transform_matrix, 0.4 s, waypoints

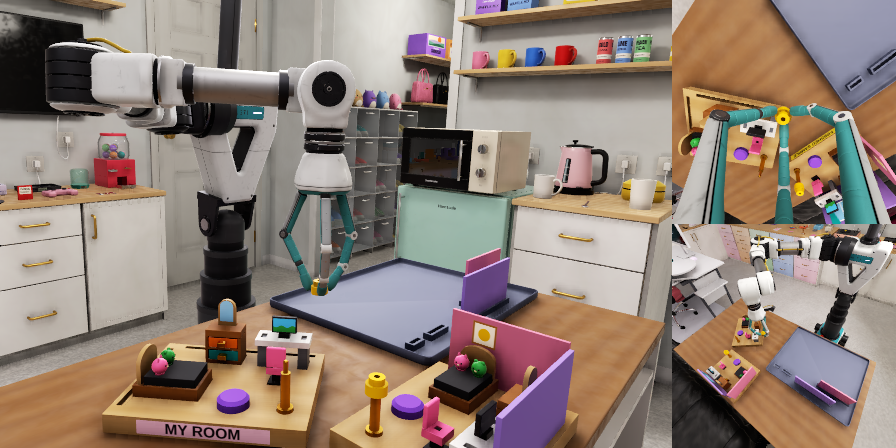R 618 -287 128, 0 0 -100, 95 32 0, 21, tips 0 -18 199, 14 8 199, -14 8 199. Base. Camera 1124 -841 374, -64 74 -20, 75 66 3
matrix: -0.324 0.946 -0.001 0.618 0.946 0.324 0.003 -0.287 0.003 0.001 -1.000 0.128; gripper: 0.021; thumb: 0.000 -0.018 0.199; index: 0.014 0.008 0.199; middle: -0.014 0.008 0.199
base: 0.000 0.000 0.000

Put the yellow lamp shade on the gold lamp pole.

matrix: -0.356 0.935 -0.001 0.693 0.935 0.356 -0.005 -0.413 -0.004 -0.003 -1.000 0.127; gripper: 0.006; thumb: 0.000 -0.011 0.197; index: 0.005 0.003 0.196; middle: -0.006 0.003 0.196
